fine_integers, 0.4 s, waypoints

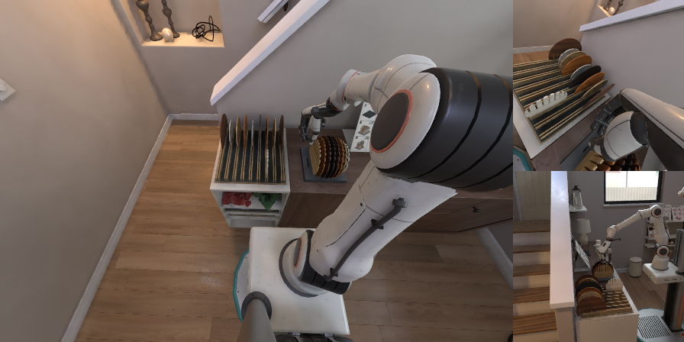R 558 -59 239, -22 -5 -97, 90 37 -22, 13, tips 21 49 177, 33 83 178, 9 83 178, -14 57 94, -30 56 84. Base. Camera 11 158 811, 54 2 -84, 3 -100 0
55787,-5940,23882,-16680,-24619,2452,1269,2102,4934,17707,3344,8342,17815,941,8324,17807,-1386,5699,9365,-3022,5562,8431,0,0,0

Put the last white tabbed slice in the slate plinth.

55035,156,22961,-11194,-28101,1386,1273,2088,4899,17706,3344,8312,17817,940,8329,17805,-1399,5715,9305,-3006,5528,8388,1,-2,1
